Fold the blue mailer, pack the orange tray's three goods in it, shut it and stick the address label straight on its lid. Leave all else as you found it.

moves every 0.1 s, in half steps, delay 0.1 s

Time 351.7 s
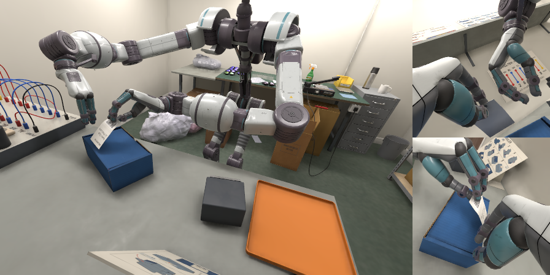C531 R401582410500600500562500422008t522543653i529572655m506572654e398543537 L428575402438550439536587535000t521450653i530433654m505433655e581569404

L501530504500502500500
L501526504e501506504
L505522505
L509520508
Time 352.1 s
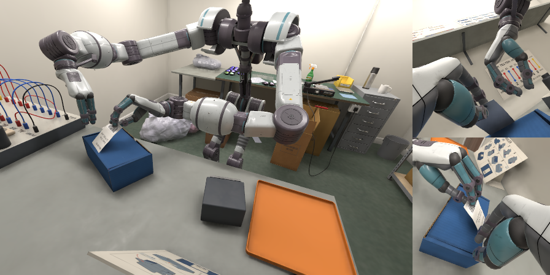C531 R401583410500600500562500422008t522543653i529572655m506572654e398543537 L429580403437550440536587534000t521450653i530434654m505433655e582570405

L512522511
R502500498 L510520510
R513506486 L510520510
R526514471 L509522508
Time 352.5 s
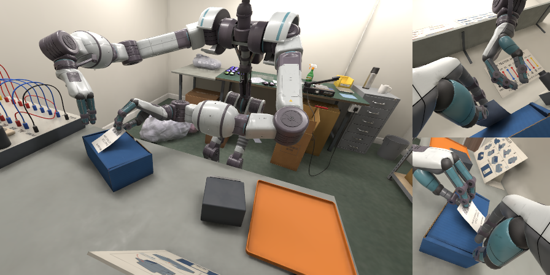C531 R401583410500600500562500422008t522543653i529572655m506572654e398543537 L431584405437550440536587534000t521450653i530434654m505433655e584573407

R534518462 L509524506e505506503
R535516460 L507522506
R536516463 L505514503
R538518465
